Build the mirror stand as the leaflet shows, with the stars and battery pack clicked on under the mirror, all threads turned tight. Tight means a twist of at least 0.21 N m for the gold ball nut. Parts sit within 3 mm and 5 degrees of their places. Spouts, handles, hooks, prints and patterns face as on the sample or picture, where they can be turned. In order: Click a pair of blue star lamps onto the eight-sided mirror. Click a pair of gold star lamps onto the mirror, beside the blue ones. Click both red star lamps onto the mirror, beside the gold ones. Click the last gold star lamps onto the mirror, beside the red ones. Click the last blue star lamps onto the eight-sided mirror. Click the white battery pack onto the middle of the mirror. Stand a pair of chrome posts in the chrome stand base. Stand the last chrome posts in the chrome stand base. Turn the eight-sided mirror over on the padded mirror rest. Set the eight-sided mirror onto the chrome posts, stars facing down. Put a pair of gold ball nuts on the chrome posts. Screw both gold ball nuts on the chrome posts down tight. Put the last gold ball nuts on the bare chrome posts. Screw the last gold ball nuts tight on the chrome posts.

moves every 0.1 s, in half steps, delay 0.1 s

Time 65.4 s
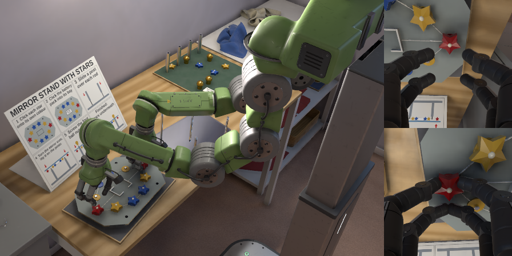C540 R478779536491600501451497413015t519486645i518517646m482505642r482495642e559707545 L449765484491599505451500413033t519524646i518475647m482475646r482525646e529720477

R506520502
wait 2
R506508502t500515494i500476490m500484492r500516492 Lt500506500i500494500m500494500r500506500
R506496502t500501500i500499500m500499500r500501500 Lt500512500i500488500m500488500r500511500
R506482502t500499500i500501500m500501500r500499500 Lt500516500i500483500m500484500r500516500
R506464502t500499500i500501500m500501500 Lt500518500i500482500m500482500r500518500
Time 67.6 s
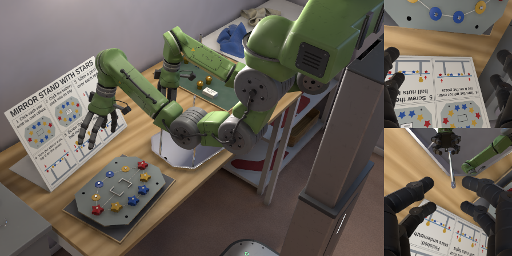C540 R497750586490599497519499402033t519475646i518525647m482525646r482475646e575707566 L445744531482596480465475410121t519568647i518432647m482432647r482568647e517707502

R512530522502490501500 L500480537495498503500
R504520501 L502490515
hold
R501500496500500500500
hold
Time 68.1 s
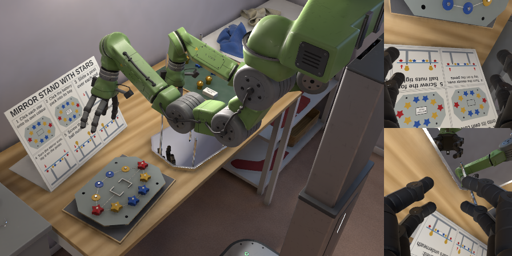C540 R500756594490599497530500404033t519475646i518525647m482525646r482475646e577709569 L444740540481595475468470410121t519568647i518432647m482432647r482568647e514702509

hold
L502498501
R502498501 L502498501 B502499498
B507494492
B516486483
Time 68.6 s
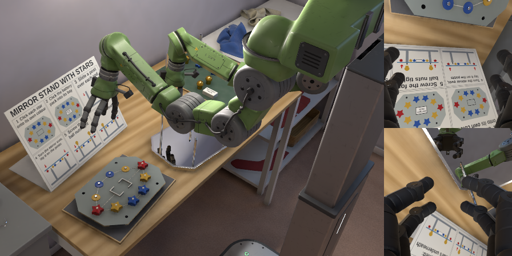C540 R500756594490599497530500404033t519475646i518525647m482525646r482475646e577709569 L444740541481595476467470410121t519568647i518432647m482432647r482568647e514702510

B524479474
B532472465
B538466458
B543461452
B546457448
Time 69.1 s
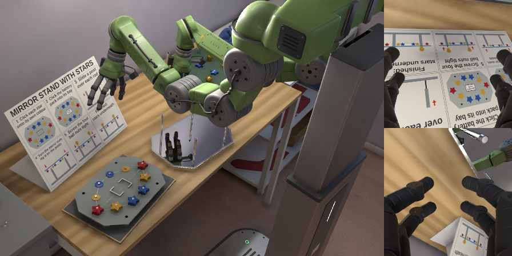C540 R509756628490600498517500402033t519475646i518525647m482525646r482475646e583709597 L447740581478595478456470415121t519568647i518432647m482432647r482568647e513702547

B548455445
B549454444
B549454444
B547456446
B545459449
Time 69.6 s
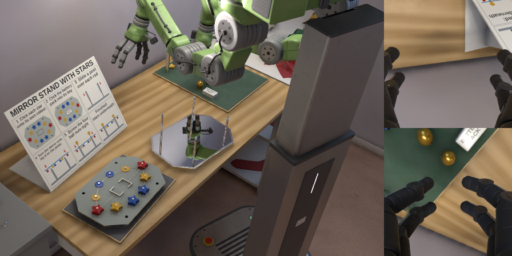C540 R530756674490599500499500400033t519475646i518525647m482525646r482475646e596709627 L461740640474595483442470424121t519568647i518432647m482432647r482568647e518702589

B540463454
B535469461
B528475469
B521482477
B513488486
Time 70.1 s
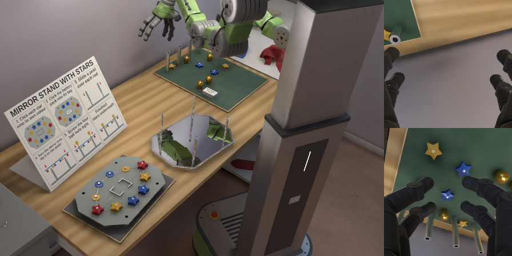C540 R557756714490599501482499402033t519475646i518525647m482525646r482475646e614709656 L483740692471595487430470436121t519568647i518432647m482432647r482568647e531702633

B505496494
hold
hold
hold
hold
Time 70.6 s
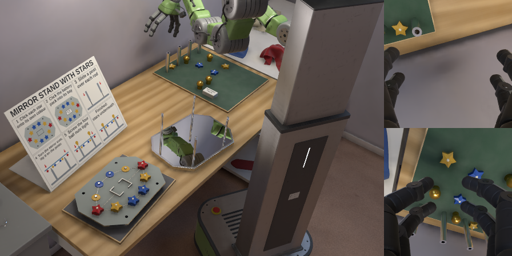C540 R559756716490599502481500402033t519475646i518525647m482525646r482475646e615709657 L485739695471595488429470436121t519568647i518432647m482432647r482568647e532702635

hold
hold
hold
hold
hold
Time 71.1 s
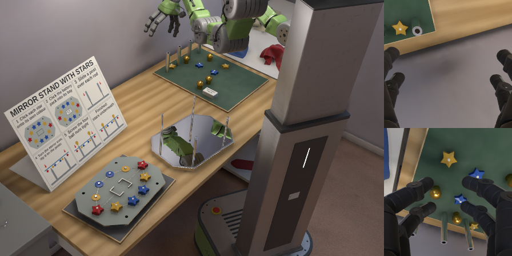C540 R560756717490599502480500402033t519475646i518525647m482525646r482475646e615709658 L485740696471595487429470437121t519568647i518432647m482432647r482568647e532702635

R501496498
Re496504505 L502496499e498502506
Re494514507 Le496508507
Re494518507 Le496512507
Re495514505 L501498498e496510507
